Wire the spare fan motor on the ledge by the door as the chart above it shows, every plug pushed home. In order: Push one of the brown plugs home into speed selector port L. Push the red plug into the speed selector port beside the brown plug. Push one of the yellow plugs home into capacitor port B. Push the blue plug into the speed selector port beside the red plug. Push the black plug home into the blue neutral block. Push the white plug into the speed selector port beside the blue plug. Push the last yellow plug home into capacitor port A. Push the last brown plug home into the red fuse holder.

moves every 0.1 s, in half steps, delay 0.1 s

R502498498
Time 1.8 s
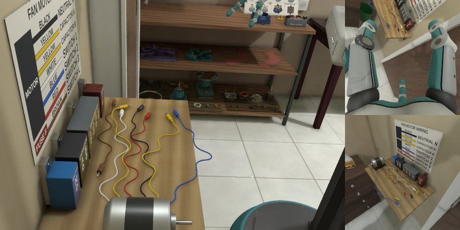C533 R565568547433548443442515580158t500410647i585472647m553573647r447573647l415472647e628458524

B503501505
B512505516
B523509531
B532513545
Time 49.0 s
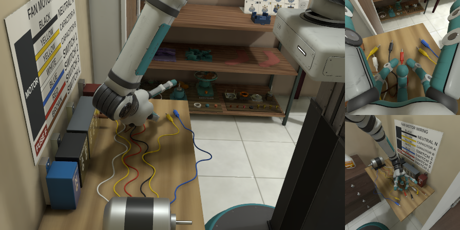C533 R489629456525556579542567439089t500381627i612464629m511515647r512483593l483494647e527509428

hold
hold
R504506514
R505514525500502500500
R507520525
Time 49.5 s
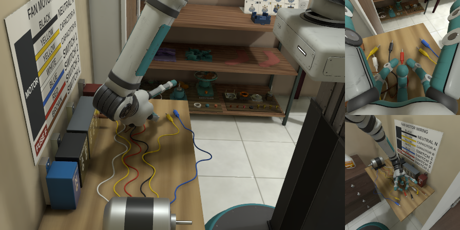C533 R489629456525556579542567439089t500381627i612464629m511515647r512483593l483494647e526509429

R506522521500502500500
R506518514
R505514510
R503510505
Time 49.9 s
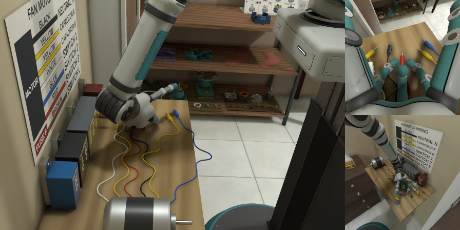C533 R490635461526556579542567439089t500381627i612464629m511515647r512483593l483494647e525513431

R501506503
hold
Rm498501500l498502499
Rm497502500l497503499
Rm497503500
Rm494497500l505504500
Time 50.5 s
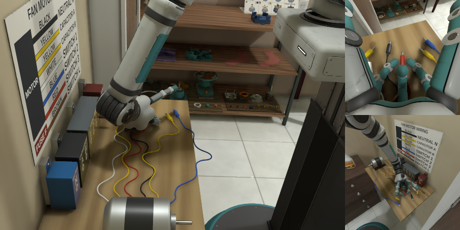C533 R490636461526556579542567439089t500381627i612464629m511514647r512483593l483494646e524514431

Rm492492495l509504496
hold
R503500503m494495495l506503496
Rm495497497
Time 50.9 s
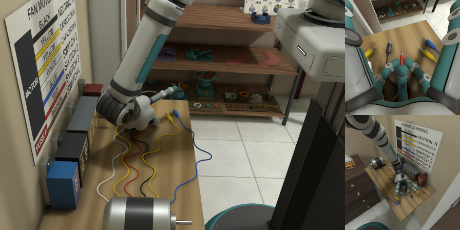C533 R490636462526556579542567439085t500381627i612464629m507510645r512483593l487496645e524514431

hold
hold
hold
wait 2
R501480498
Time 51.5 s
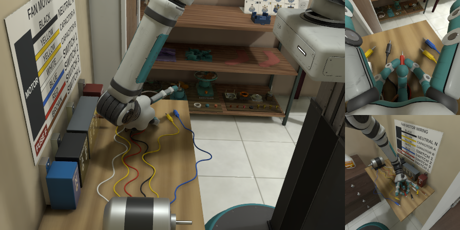C533 R490636462526556579542567439085t500381627i612464629m507510645r512483593l487496644e524514431

R498462493
R496456486
R497462484
R499476491
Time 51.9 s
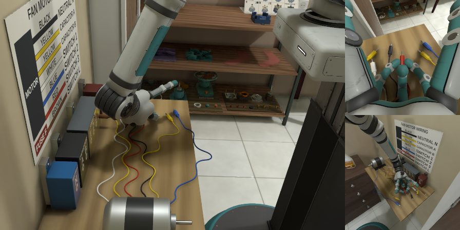C533 R490630460526556579542567439085t500381627i612464629m507510645r512483593l487496644e526509430

hold
hold
hold
R499496496500488500500
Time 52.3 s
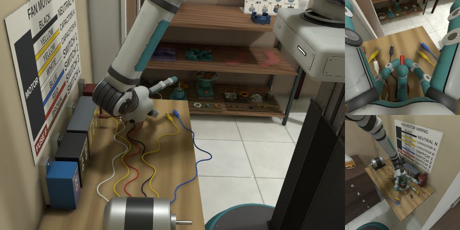C533 R489627458526556579542567439085t500381627i612464629m507510645r512483593l487496644e526508430

R499496489500476500500
R498496485500468500500
R498496487500466500500
R498494487499464502500
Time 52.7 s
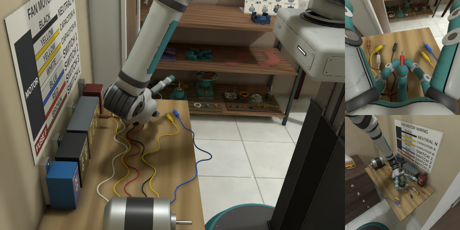C533 R488627456511556582553567448085t500381627i612464629m507510645r512483593l487496644e528505426

R498496487499464502500
R497496489500464500500
R497496489500464500500
R497494489500464500500
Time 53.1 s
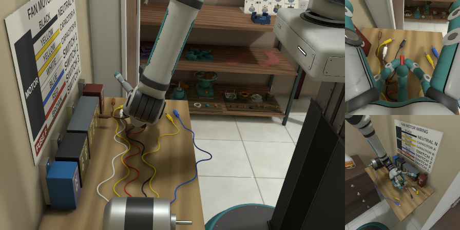C533 R486626453488556582565567464085t500381627i612464629m507510645r512483593l487496644e532500422

R497494489500464500500
R497496489500464500500
R497496489497464501500
R497496489497464501500
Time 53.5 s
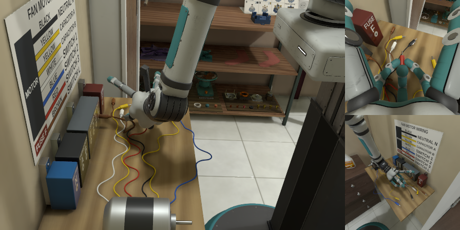C533 R485626449466556576572567483085t500381627i612464629m507510645r512483593l487496644e535495420

R497494489500464500500
R497496491500464500500
R497496491500464500500
R497494491500464500500
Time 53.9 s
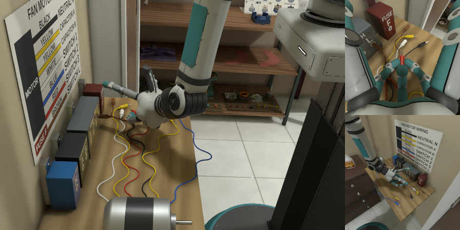C533 R483625446446556563574567503085t500381627i612464629m507510645r512483593l487496644e537491419

R497496491499464502500
R497496491499464502500
R495496490500464500500
R495496490500464500500
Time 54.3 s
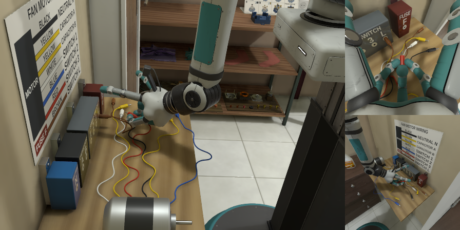C533 R481625443431556546570567524085t500381627i612464629m507510645r512483593l487496644e538489421

R497496491500464500500
R494496492500464500500
R494496492497464501500
R492498491497464501500
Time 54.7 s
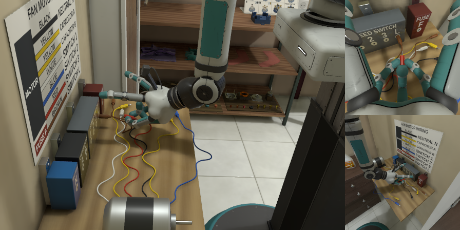C533 R479624440421556526561567542085t500381627i612464629m507510645r512483593l487496644e536488426

R490498491500464500500
R488500490500464500500
R488500492499468502500
R487502496500476500500
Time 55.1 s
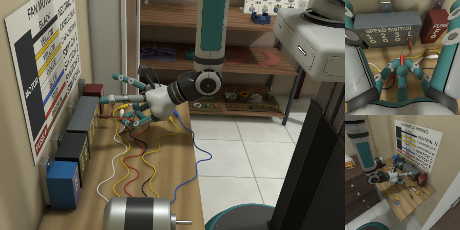C533 R477624437417556504548567557085t500381627i612464629m507510645r512483593l487496644e533487435

R487502496498484499500
R488504498498490499500
R489504501
R493502502
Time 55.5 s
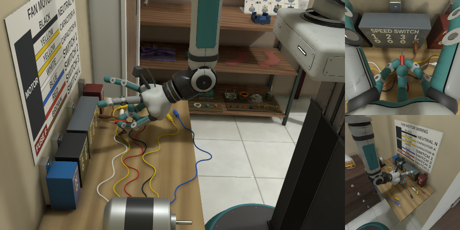C533 R474626436417556495542567561085t500381627i612464629m507510645r512483593l487496644e530488440

hold
hold
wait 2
R492498500499506502500
R484498499499512502500
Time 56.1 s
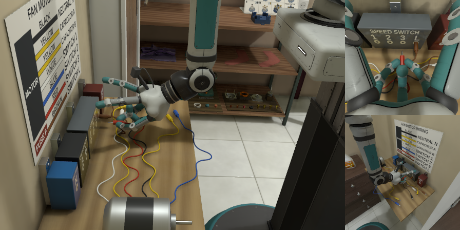C533 R473626436417556495542567561085t500381627i612464629m507510645r512483593l487496644e530489441

R484500499
R485500502
R485500502
R487500502
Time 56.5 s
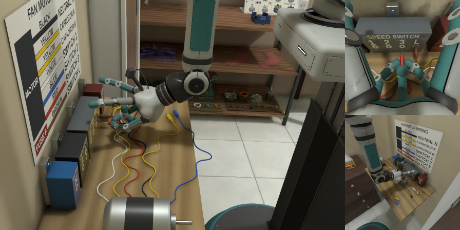C533 R469626435417556499544567559085t500381627i612464629m507510645r512483593l487496644e530490439

R489502501
R491502501
R493504502
R493504502
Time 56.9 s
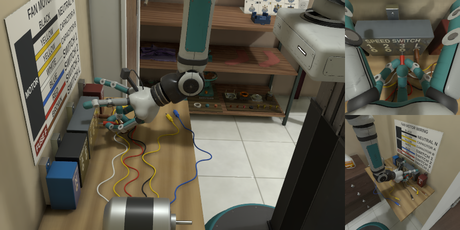C533 R466627435417556499544567559085t500381627i612464629m507510645r512483593l487496644e529491439

R493500502500502500500
R493498502
R497498501500500500500
R499498502
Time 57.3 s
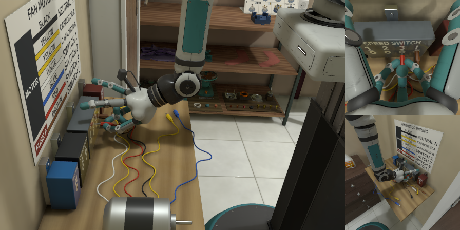C533 R464628435417556500545567559085t500381627i612464629m507510645r512483593l487496644e529492439

hold
hold
hold
R497498501
R493498502
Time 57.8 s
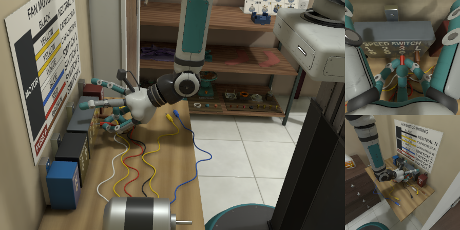C533 R464627435417556500545567559085t500381627i612464629m507510645r512483593l487497644e529491439

hold
hold
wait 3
R493498502
R491496501
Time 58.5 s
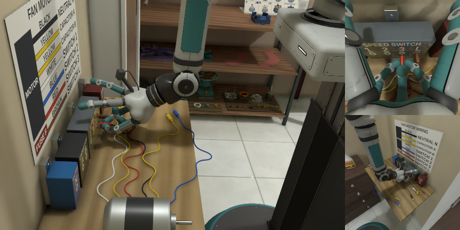C533 R463628435417556500545567559085t500381627i612464629m506511645r512483593l487497644e529492439

hold
hold
hold
hold
